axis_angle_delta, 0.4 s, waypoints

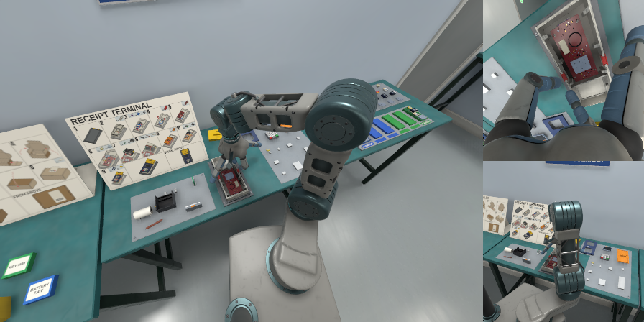R 415 149 73, 3 -10 -99, 80 60 -4, 18, tips 0 -18 157, 123 0 139, 0 19 157, -124 0 139. Base. Camera 13 158 637, 59 -4 -81, -6 -100 0

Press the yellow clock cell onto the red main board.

position: 6.1 -7.3 0.0; rotation: 0.06 0.09 0.99 35.4; gripper: 1.5; thumb: 0.0 0.2 -0.1; index: -0.1 0.0 0.1; middle: 0.0 -0.4 -0.1; ring: 0.2 0.0 0.1
base: 0.0 0.0 0.0
